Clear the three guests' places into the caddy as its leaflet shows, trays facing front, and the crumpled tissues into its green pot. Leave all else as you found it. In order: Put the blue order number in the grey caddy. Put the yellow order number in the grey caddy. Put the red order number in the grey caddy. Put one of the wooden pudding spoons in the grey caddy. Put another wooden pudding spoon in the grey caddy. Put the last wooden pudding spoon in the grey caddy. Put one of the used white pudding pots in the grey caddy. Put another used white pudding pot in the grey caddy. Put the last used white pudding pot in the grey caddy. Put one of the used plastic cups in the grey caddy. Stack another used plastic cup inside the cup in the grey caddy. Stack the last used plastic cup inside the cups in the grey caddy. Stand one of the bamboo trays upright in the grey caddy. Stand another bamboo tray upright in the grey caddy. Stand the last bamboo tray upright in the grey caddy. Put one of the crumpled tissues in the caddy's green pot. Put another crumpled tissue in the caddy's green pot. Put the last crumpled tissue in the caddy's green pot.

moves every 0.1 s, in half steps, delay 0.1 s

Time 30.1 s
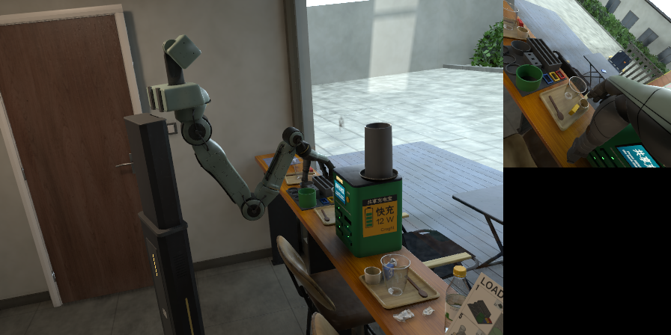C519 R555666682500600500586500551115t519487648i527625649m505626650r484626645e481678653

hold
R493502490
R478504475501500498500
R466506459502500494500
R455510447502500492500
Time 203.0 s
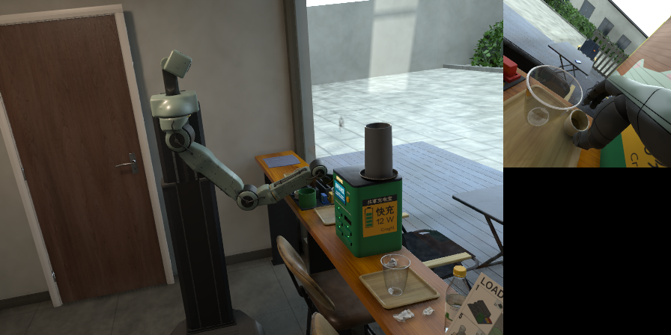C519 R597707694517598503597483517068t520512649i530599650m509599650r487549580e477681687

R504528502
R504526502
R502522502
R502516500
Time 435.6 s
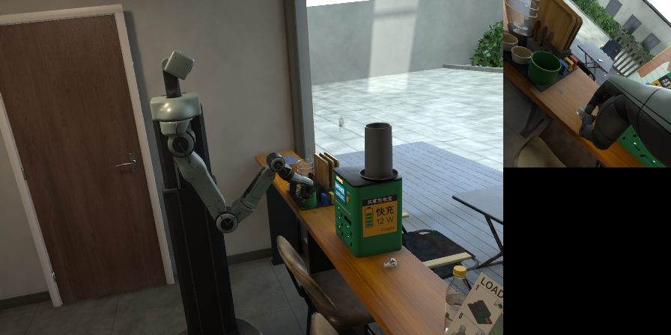C519 R540696696502600501594498534000t522544629i525562630m509554576r487552568e450699673

hold
hold
hold
hold
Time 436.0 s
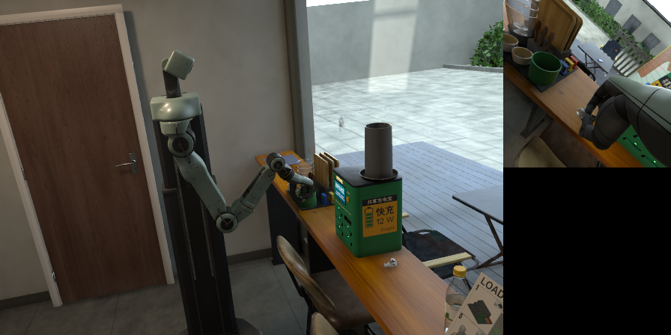C519 R540696695502600502594498534000t522544629i525562630m509554576r487552568e450699673

R504498522500496500500
R510496545500490500500
R516494564500486500500
R519494578500484502500
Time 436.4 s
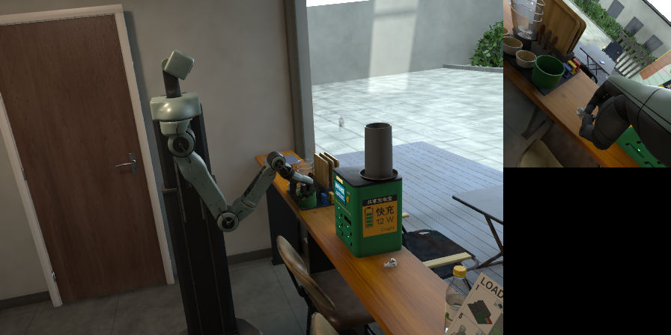C519 R542695704502600501591498540000t522544629i525562630m509554576r487552568e454698676

R521494592498482502500
R523492601498480500500
R523492599500480500500
R521492592502482500500
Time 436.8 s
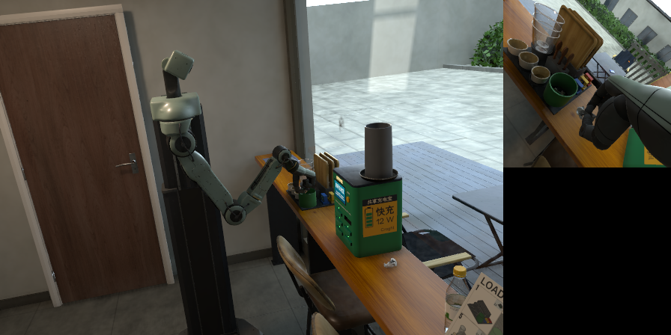C519 R547694726500600500584500553000t522544629i525562630m509554576r487552568e462693685

R520490586502484500500
R519492578500484500500
R514510562500488498500
R510532543502492498500
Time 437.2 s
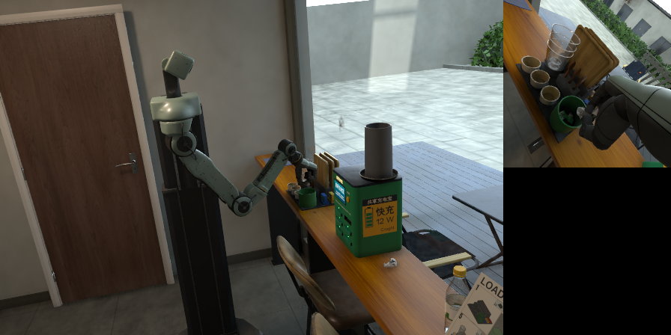C519 R551694743500600499578501563000t522544629i525562630m509554576r487552568e468688693

R504544520
R500544502502498500500
R498538496
R500528496
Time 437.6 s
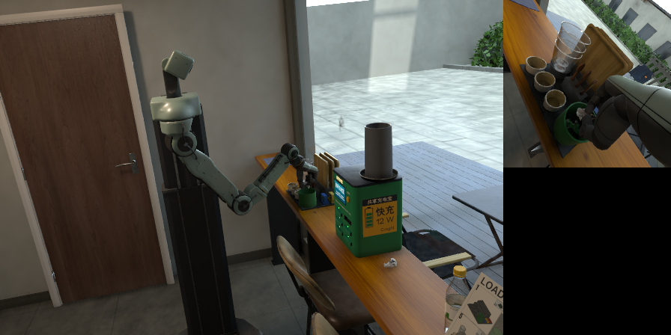C519 R552702746499600500576501565000t522544629i525562630m509554576r487552568e465689692

R500516498
hold
hold
Ri501494497
Rt501503498i501499498m500500502r500498502
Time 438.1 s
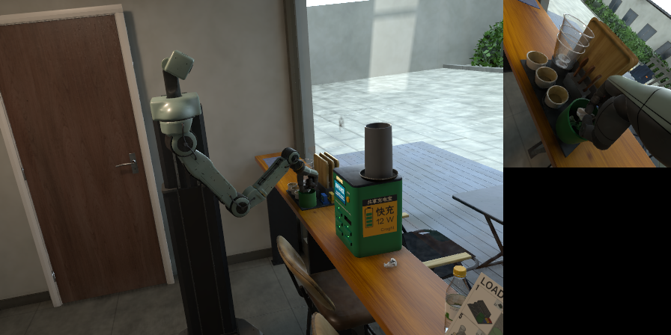C519 R552705745500600500576500565000t522544629i525562630m509554576r487552568e464690691

Rt501496499i499509500m499500505r500497508
Rt500491500i498514500m499497510r500498507
Rt500490501i498515501m500498510r500498508
Rm500500508r500499506
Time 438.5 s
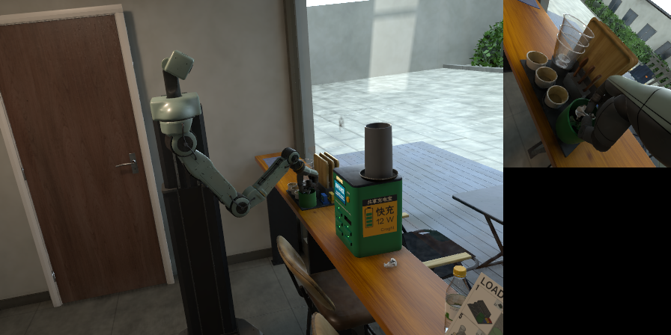C519 R552705745500600500576500565009t522536629i524577631m508551587r487548577e464690691

Ri500503500
hold
hold
hold
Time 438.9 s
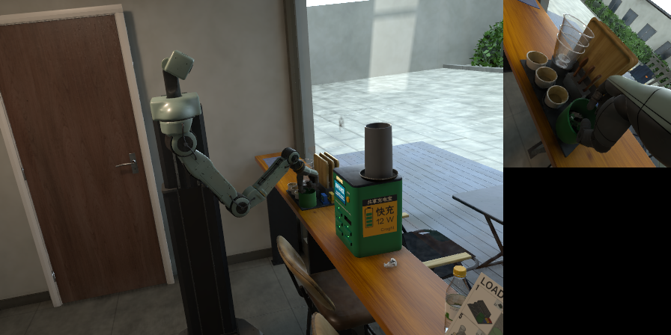C519 R552705745500600500576500565012t522534629i524578630m508552589r487548580e464690691

hold
R498482496500498498500
R495468487500494498500t500498500i499502500
R490472473498486496500t500495500i499505500
R488484457499478492500t500492501i499508500
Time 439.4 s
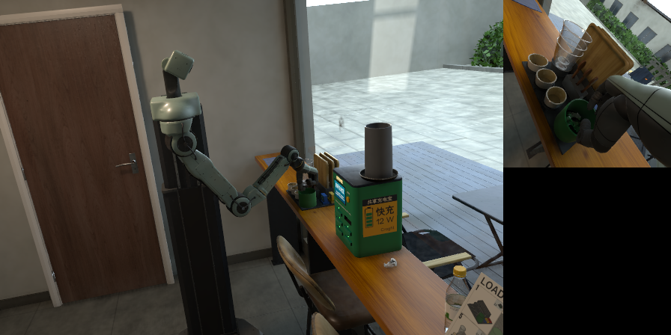C519 R551700742502600500573499569015t522532629i523580631m508553589r487548580e465690690

R483494444499472490500t500491500i499510500
R480502436497468490500t500493500
R478506430497464490500
R479506426497462488500
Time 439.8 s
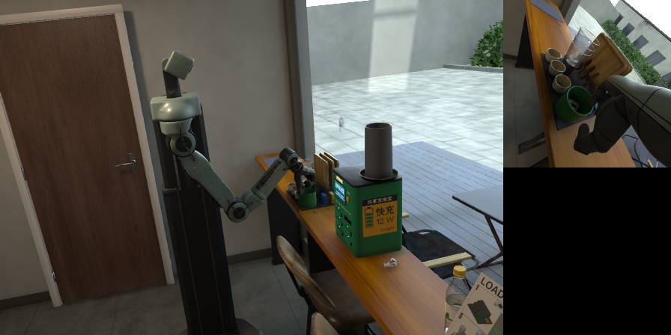C519 R547700726513599500550494586029t522523629i522590631m508553589r487548580e461694682

R481508426497464490500
R480508432497466490500
R484506440497470492500
R487506449497476494500
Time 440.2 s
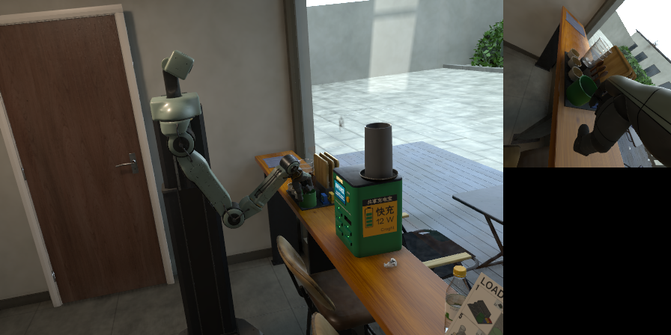C519 R543701714520598502529492595029t522523629i522590631m508553589r487548580e458696674

R490506459498480496500
R491504469498486496500
R496502482498492498500
hold
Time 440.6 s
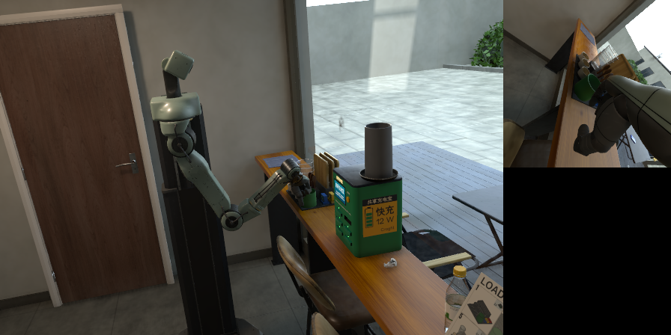C519 R542702706524597504518492598029t522523629i522590631m508553589r487548580e457696671

hold
hold
B502500500
B507500500
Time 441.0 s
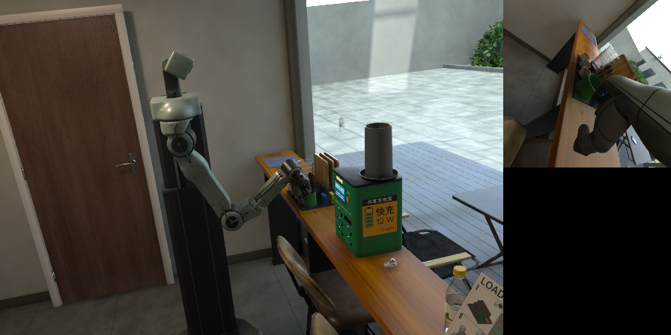C519 R542702706523597503518492598029t522523629i522590631m508553589r487548580e457696671

B514500500
B521500500
B528500501
B535500501
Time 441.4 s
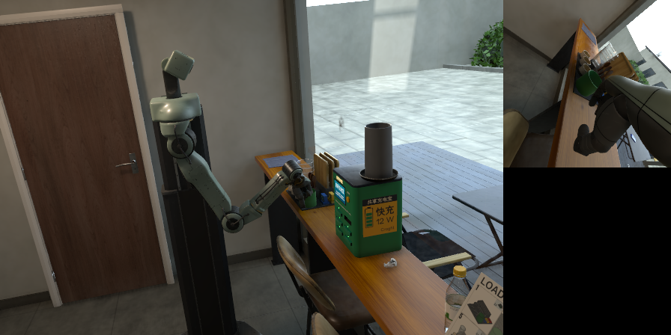C519 R543702698523597503518493598029t522523629i522590631m508553589r487548580e459696662

B540500501
B546500501
B551500501
B554500501
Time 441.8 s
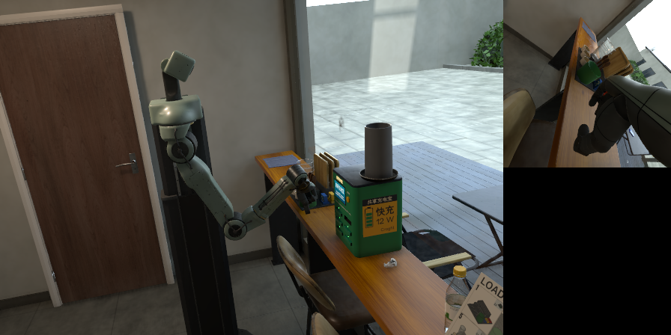C519 R547702675523597503517492598029t522523629i522590631m508553589r487548580e462696642

B557500501
B560500501
B562500501
B562500501
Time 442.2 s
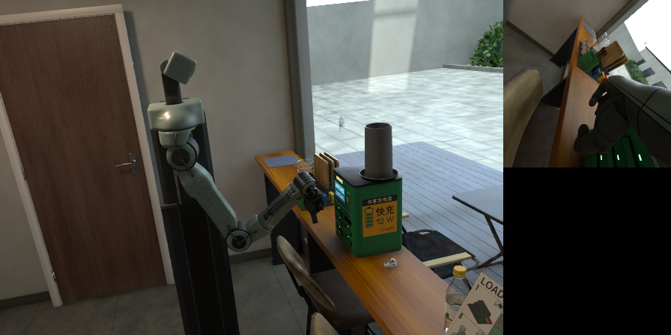C519 R551702649523597503517492598029t522523629i522590631m508553589r487548580e467696616

B562500501
B561500501
B559500501
B556500501
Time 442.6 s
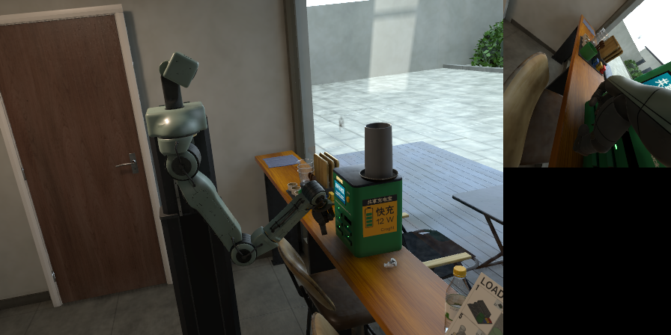C519 R556702626523597504517492598029t522523629i522590631m508553589r487548580e472696590

B552500501
B548500501
B543500501
B537500501
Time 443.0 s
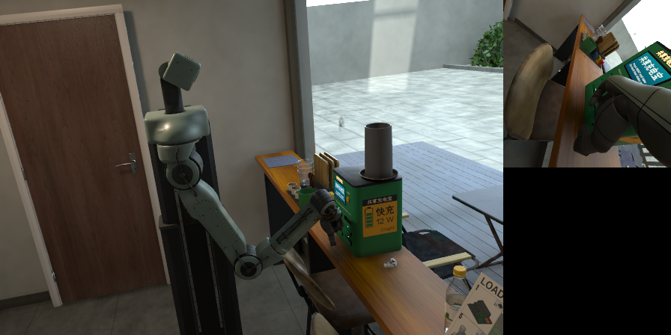C519 R559702605523597504517492598029t522523629i522590631m508553589r487548580e475696568

B530500500
B523500500
B516500500
B510500500
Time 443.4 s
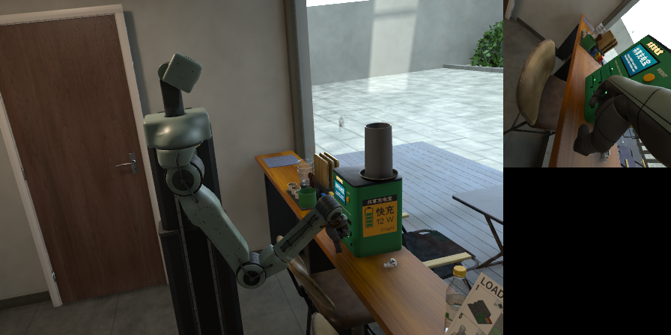C519 R561702594523597504517492598029t522523629i522590631m508553589r487548580e477696558

hold
hold
hold
hold
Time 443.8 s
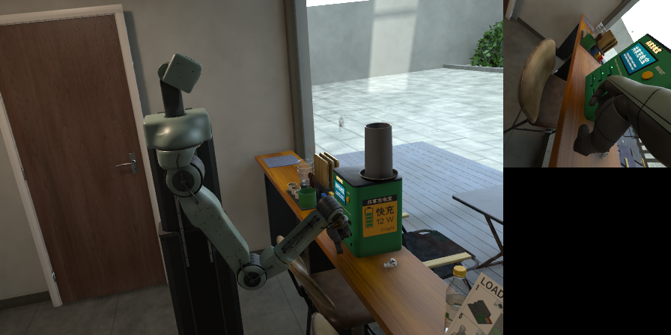C519 R561702594523597504517492598029t522523629i522590631m508553589r487548580e478696557

hold
R515500490500494498500
R530500479498486496500
R543502470498482496500
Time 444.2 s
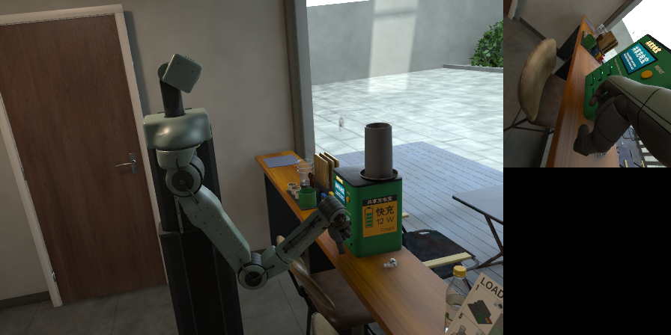C519 R565702591524597504511493599029t522523629i522590631m508553589r487548580e481695556

R552504465498480496500
R566506467497478494500
R577510472495478491500
R584510489495478493500
